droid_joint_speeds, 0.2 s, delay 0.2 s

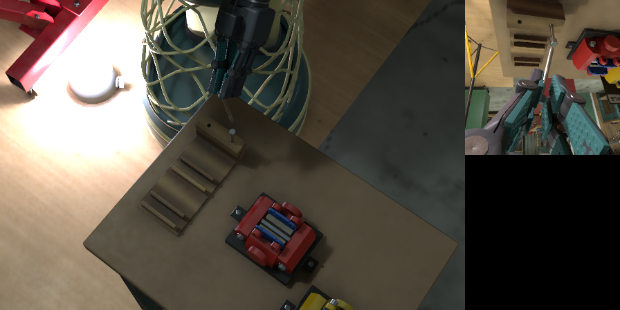R joints 134 7 76 129 84 85 -29, 517 141 193, 70 -11 -71, 41 87 27, 10. Torso joints 536. Camera 1081 286 1226, -39 -9 -92, -22 97 -1

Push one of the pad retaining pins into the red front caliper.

[0.07, -0.22, 0.07, -0.28, 0.06, 0.15, 1.33, 1.00, 0.000]
